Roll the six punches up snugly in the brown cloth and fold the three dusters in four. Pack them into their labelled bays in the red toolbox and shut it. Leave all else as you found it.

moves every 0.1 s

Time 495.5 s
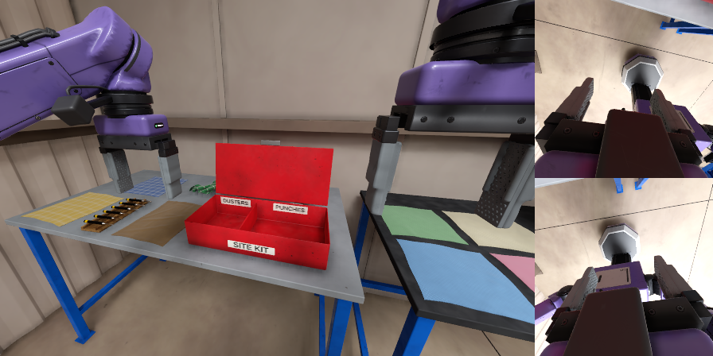C520 R541524292500600500598500478094e578514231 L446535327500600500598500478094e405524269 E513521

hold
R500498500 L500498500
R500494500e500494500 L500494500e500494500
R500488500e501487500 L500487500e499488500
R500481500e502480500 L500481500e498481501
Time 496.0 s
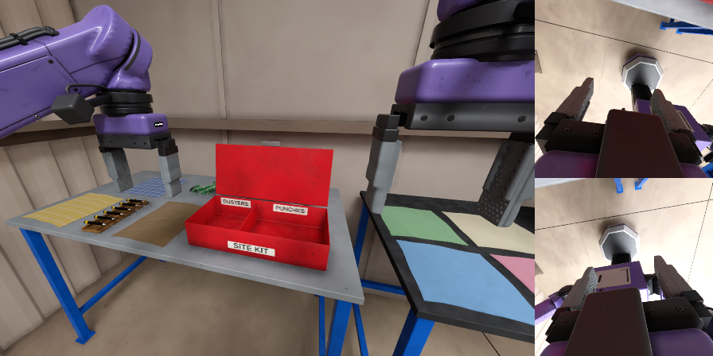C520 R541524292500600500598500478094e577513231 L446535327500600500598500478094e406523269 E513521

R500475500e498476500 L500475499e501476499
R500469500e492473498 L500470499e506471497
R500469499e493473498 L500469500e506471497
R500472499e496474499 L500472500e503473499
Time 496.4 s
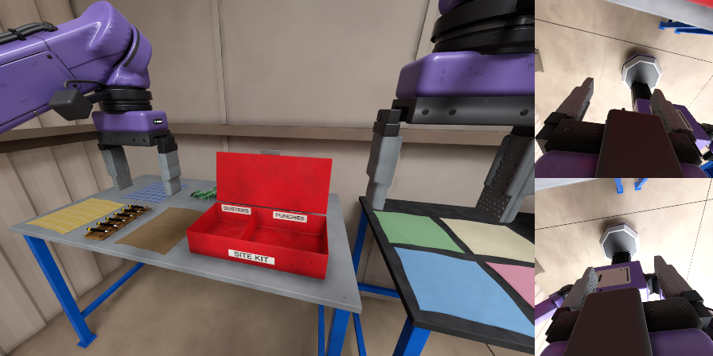C520 R541522292500600500598500478094e575513230 L446533327500600500598500478094e407523268 E513521

R501475500e500475500 L500475500e500475500
R500476501e500475500 L500476500e499476500
R500475500e500475500 L500475500e500475500
R500475499e500475500 L500475500e500475500
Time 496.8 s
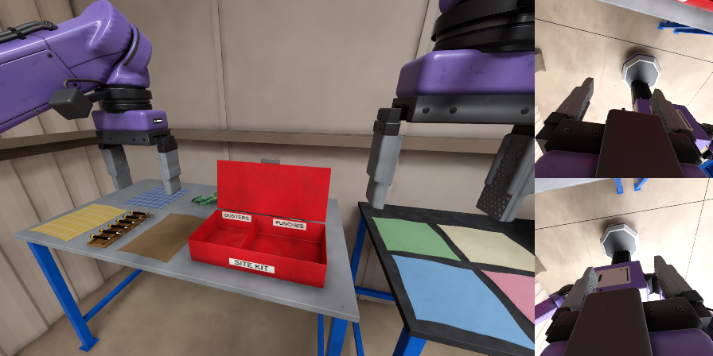C520 R541522292500600500598500478094e575513230 L446533327500600500598500478094e407523268 E513521

R500474499e501475500 L500475500e500475500
R500475500e500475500 L500475500e499476500
R500476500e501475500 L500476500e499476501
R500476500e500476500 L500476500e499476500
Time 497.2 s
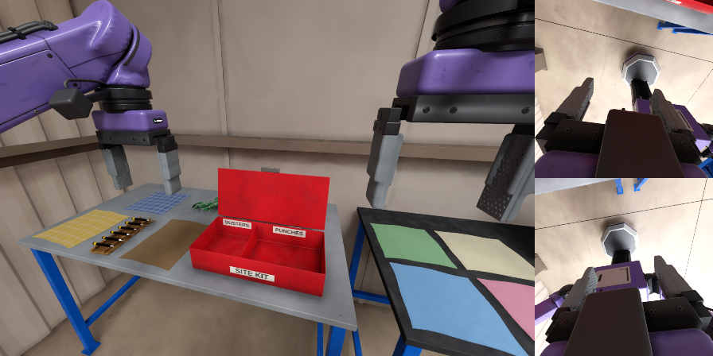C520 R541522292500600500598500478094e575512230 L446533328500600500598500478094e407522268 E513521

R500476500e500476500 L500476500e500476500
R500475500e499476500 L500475499e500476500
R500476500e501476500 L500476499e499476500
R500477500e503476501 L500477500e498477501
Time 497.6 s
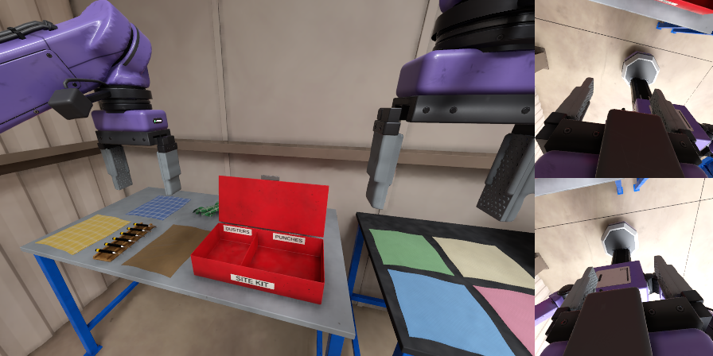C520 R541522292500600500598500478094e575513230 L446533327500600500598500478094e407523268 E513521

R500482500e509478502 L500482500e494480504
R501488500e508484502 L500488500e494487503
hold
hold
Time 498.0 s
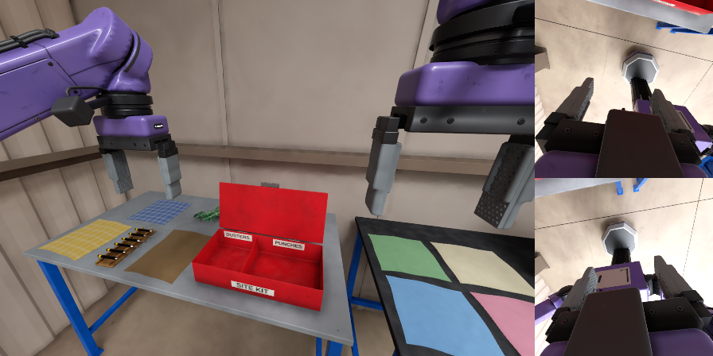C520 R541524292500600500598500478094e578514231 L446535327500600500598500478094e405525269 E513521

hold
B500500501
B500500506
B500500514
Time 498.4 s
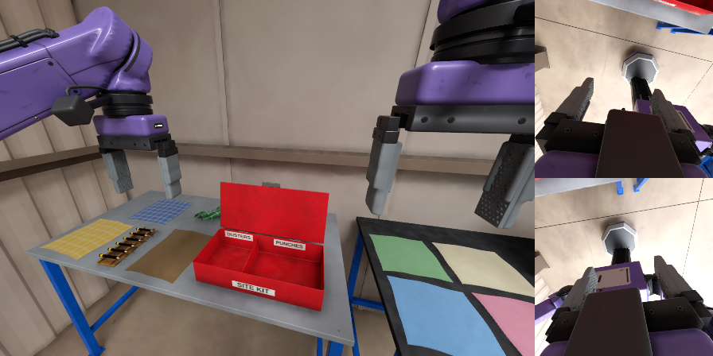C520 R541524292500600500598500478094e577514231 L446535327500600500598500478094e405525269 E513521

B500500523
R498500500 B500500532
B500500541
L499500500 B500500549
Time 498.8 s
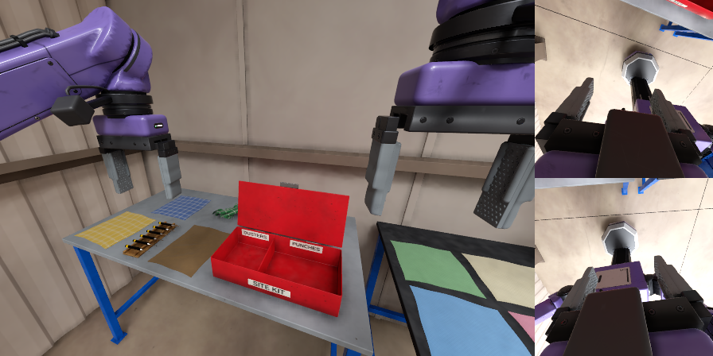C520 R541524292500600500598500478094e578514229 L446535327500600500598500478094e406525270 E513521

R499499500 L499500500 B500500556
B500500562
B500500568
B500500573
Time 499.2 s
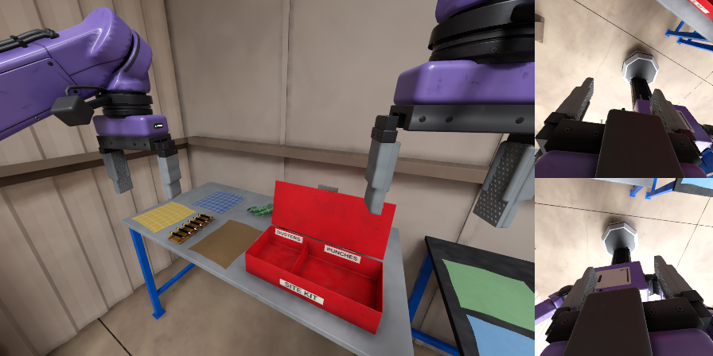C520 R541524292500600500598500478094e578514229 L446535327500600500598500478094e407525271 E513521

B500500578
R499500500 B500500581
B500500583
B500500585
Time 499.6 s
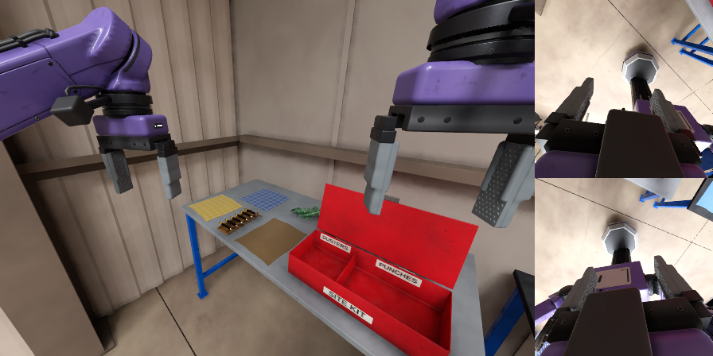C520 R540524292500600500598500478094e578514229 L446535327500600500598500478094e407525272 E513521

B500500586
B500500586
B500500584
B500500582
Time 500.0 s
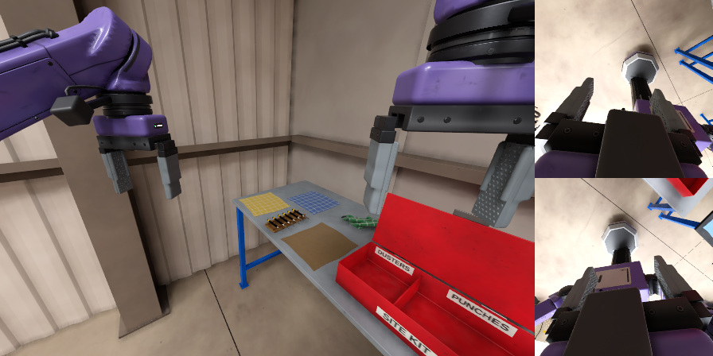C520 R540524292500600500598500478094e578514229 L446535327500600500598500478094e407525271 E513521

B500500578
B500500574
B500500569
B500500564
